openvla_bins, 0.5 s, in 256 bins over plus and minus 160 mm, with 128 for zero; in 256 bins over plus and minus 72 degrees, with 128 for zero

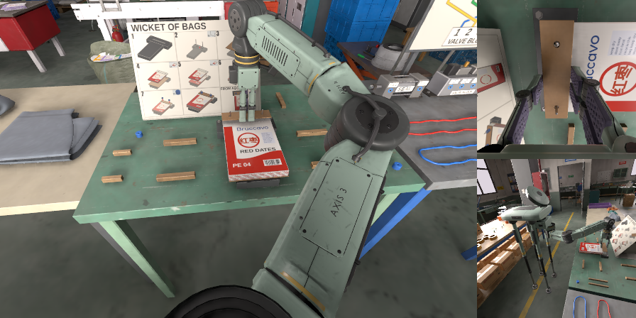R 23 -147 668, 1 70 71, 11 71 -70, 39. Base. Camera 448, 0 -70 -71

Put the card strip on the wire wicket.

128 132 132 128 128 128 64 128 128 128
